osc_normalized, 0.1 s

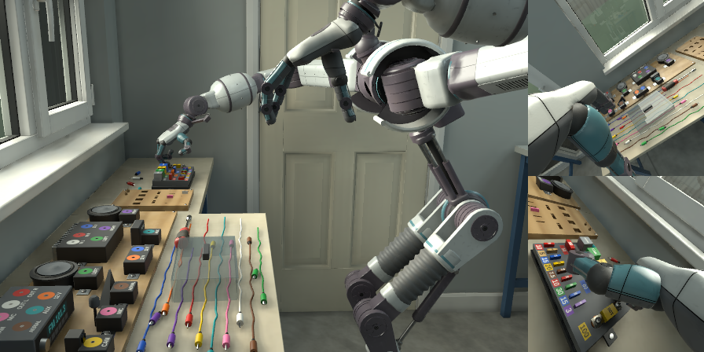R 802 -386 41, 2 2 -100, 83 56 2, 0, tips 116 60 78, 27 76 136, 9 54 93. L 363 582 369, 0 0 -100, -100 0 0, 119, tips 22 14 152, 30 -130 154, 6 -130 154. Base. Camera 445 1503 487, 0 -97 -25, -100 0 0

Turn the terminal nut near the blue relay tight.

[-0.012, -0.004, -0.001, 0.002, 0.002, -0.111, 1.00, 0.000, 0.000, 0.000, 0.000, 0.000, 0.000, 0.000, 0.000, 0.000, 0.000, 0.000, 0.000, 0.000, 0.000, 0.000, -1.00, 0.000, 0.000, 0.000, 0.000, 0.000, 0.000, 0.000, 0.000, 0.000, 0.000, 0.000, 0.000]
